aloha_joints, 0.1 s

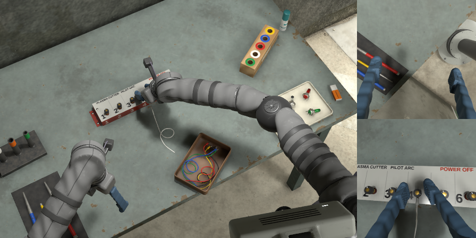R joints 83 5 -107 46 86 -50 55, 803 -21 60, 56 13 -81, 23 -97 0, 27. L joints 66 52 -56 115 134 -137 53, 471 255 189, 2 -3 -100, -84 -55 0, 124. Camera -113 305 1624, 43 -21 -88, -45 -89 0
[1.155, 0.903, -0.979, 2.013, 2.345, -2.392, 0.922, 1.00, 1.442, 0.082, -1.863, 0.804, 1.506, -0.869, 0.952, 0.22]

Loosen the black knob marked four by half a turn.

[1.154, 0.903, -0.978, 2.013, 2.344, -2.391, 0.921, 1.00, 1.434, -0.099, -1.922, 0.610, 1.459, -1.098, 1.484, 0.22]
